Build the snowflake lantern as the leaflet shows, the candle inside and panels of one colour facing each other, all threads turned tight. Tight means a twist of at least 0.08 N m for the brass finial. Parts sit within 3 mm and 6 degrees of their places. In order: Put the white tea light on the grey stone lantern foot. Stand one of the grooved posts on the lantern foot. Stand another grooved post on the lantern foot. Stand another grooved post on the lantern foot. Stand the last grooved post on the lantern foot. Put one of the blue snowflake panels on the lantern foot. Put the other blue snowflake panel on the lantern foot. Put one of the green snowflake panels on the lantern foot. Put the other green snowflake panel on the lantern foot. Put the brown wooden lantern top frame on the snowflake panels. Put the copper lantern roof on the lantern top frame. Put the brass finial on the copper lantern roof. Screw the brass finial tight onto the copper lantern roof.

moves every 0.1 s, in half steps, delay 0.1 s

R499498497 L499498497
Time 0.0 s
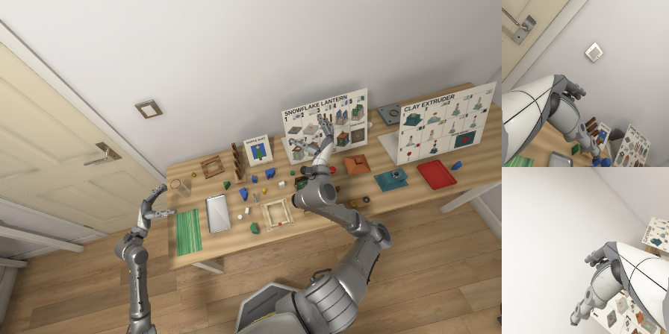C559 R522657373449505586584480551104t509490633i525612635m507613635r489613631e577727297 L380703337586510550549508413104t509510633i525388635m507387635r489387631e361742211

R499494497 L499496497
R499488497e499490502 L499488497e499490502
R500478496e498480499 L499478497e499478502
R500468496e498470499 L502468496e500468500
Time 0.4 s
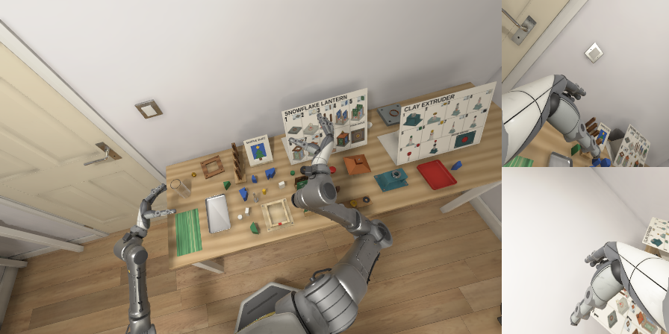C559 R522655373449505586584480551104t509490633i525612635m507613635r489613631e577725297 L380701337586510550549508413104t509510633i525388635m507387635r489387631e361740211

R500460496e497462501 L502460496e499462502
R499452497e497456505 L499452497e498456504
R499442497e496450512 L499444497e497452505
R499444497e497450510 L499446497e497454505
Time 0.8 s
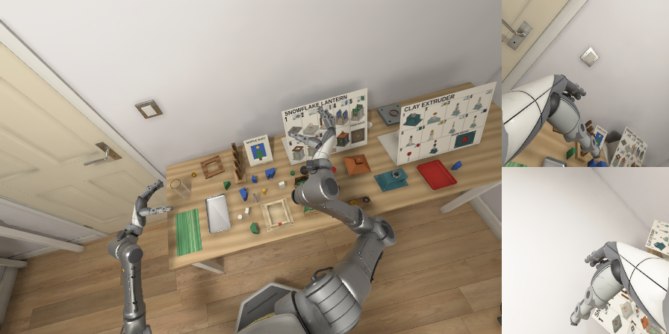C559 R522645373449505586584480551104t509490633i525612635m507613635r489613631e577716298 L381691337586510550549508413104t509510633i525388635m507387635r489387631e361731212

R500452496e498456504 L499452497e499456502
R500458496e498460499 L499458497e499458502
R500456496e499458502 L500456496e499458502
R499458497e499460502 L500458496e499458502
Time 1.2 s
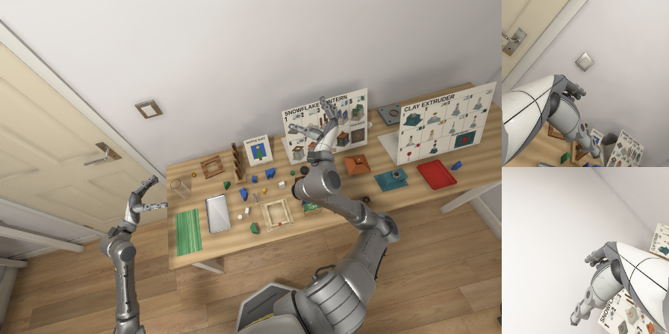C559 R522636373449505586584480551104t509490633i525612635m507613635r489613631e577709298 L381683337586510550549508413104t509510633i525388635m507387635r489387631e361724212

R499460497e498462499 L499460497e502460501
R499458497e497460501 L499458497e501458503
R500456496e497458501 L499458497e499458502
R500454496e499458502 L499456497e499456502
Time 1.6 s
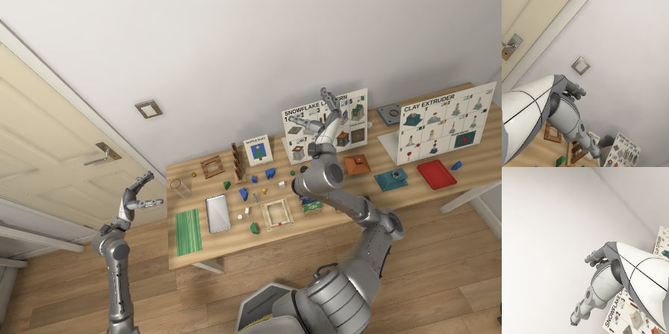C559 R522628373449505586584480551104t509490633i525612635m507613635r489613631e577700298 L380674337586510550549508413104t509510633i525388635m507387635r489387631e361715212

R500456496e498458499 L499458497e499456502
R499456497e497458501 L500456496e499456502
R499456497e497458501 L500456496e499458502
R499454497e499458502 L499454497e499456502
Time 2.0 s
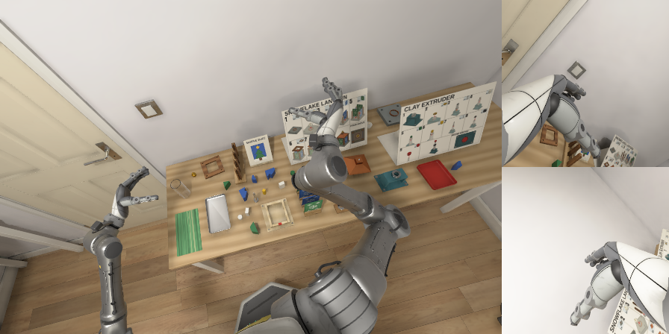C559 R522617373449505586584480551104t509490633i525612635m507613635r489613631e577689298 L380664337586510550549508413104t509510633i525388635m507387635r489387631e361704212

R500452496e498456504 L499454497e498454504
R500456496e497458501 L499456497e499456502
R500458496e498460499 L500458496e501458503
R499456497e497458501 L500456496e501458503
